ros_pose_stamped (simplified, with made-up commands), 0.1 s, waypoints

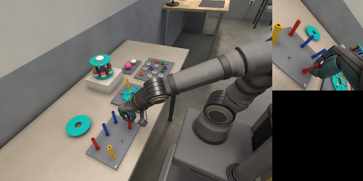R 369 178 70, 0 0 -100, 100 -1 0, 3, tips 13 27 104, 14 48 105, 6 37 60. Base. Camera 163 454 545, 36 -63 -68, -90 -44 -7
pose: {position: {x: 0.3689, y: 0.1781, z: 0.0695}, orientation: {x: 0.711, y: 0.703, z: -0.001, w: 0.002}}
gripper: {position: 0.0031}
thumb: {thumb_x: 0.0130, thumb_y: 0.0267, thumb_z: 0.1043}
index: {index_x: 0.0135, index_y: 0.0483, index_z: 0.1050}
middle: {middle_x: 0.0056, middle_y: 0.0366, middle_z: 0.0602}
base: {forward: 0.0000, left: 0.0000, turn_left: 0.000}

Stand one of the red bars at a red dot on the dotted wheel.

pose: {position: {x: 0.3819, y: 0.1288, z: 0.1095}, orientation: {x: 0.711, y: 0.703, z: -0.001, w: 0.002}}
gripper: {position: 0.0000}
thumb: {thumb_x: 0.0132, thumb_y: 0.0308, thumb_z: 0.1034}
index: {index_x: 0.0141, index_y: 0.0448, index_z: 0.1040}
middle: {middle_x: 0.0055, middle_y: 0.0365, middle_z: 0.0585}
base: {forward: 0.0002, left: 0.0002, turn_left: 0.000}
